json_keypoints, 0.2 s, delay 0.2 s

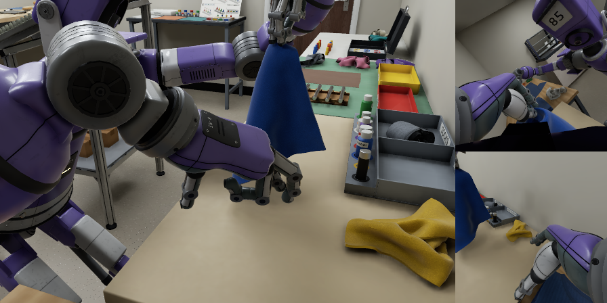R 513 -214 213, -7 34 -94, 90 42 9, 96, tips 15 -12 123, 23 101 126, 6 106 125, -10 40 67. L 483 108 342, -12 -40 -91, 28 86 -42, 0, tips 14 -38 125, 24 -51 126, 6 -51 126, -10 -43 55. Base. Camera 629 -566 455, -30 84 -45, 94 34 0
{"right": {"points": [520.9, -254.6, 325.9, 460.5, -237.9, 208.2, 565.3, -189.1, 218.6], "thumb": [14.7, -12.2, 122.9], "index": [23.5, 101.3, 125.7], "middle": [5.9, 106.5, 125.2], "ring": [-9.7, 40.1, 66.6]}, "left": {"points": [498.2, 155.8, 451.0, 486.0, 116.3, 337.9, 480.5, 99.0, 346.3], "thumb": [13.7, -37.8, 124.8], "index": [23.8, -51.5, 125.8], "middle": [6.3, -50.7, 126.0], "ring": [-10.1, -43.1, 55.5]}, "base": [0.0, 0.0, 0.000]}

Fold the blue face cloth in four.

{"right": {"thumb": [14.7, -12.1, 122.9], "index": [23.6, 105.7, 123.9], "middle": [5.9, 106.1, 125.1], "ring": [-9.8, 39.3, 67.2]}, "left": {"points": [498.4, 155.6, 451.1, 486.2, 116.1, 338.0, 480.7, 98.9, 346.4], "thumb": [18.6, -69.2, 110.2], "index": [19.5, -35.9, 118.7], "middle": [4.6, -35.4, 117.1], "ring": [-10.1, -42.4, 56.0]}, "base": [0.0, 0.2, 0.000]}
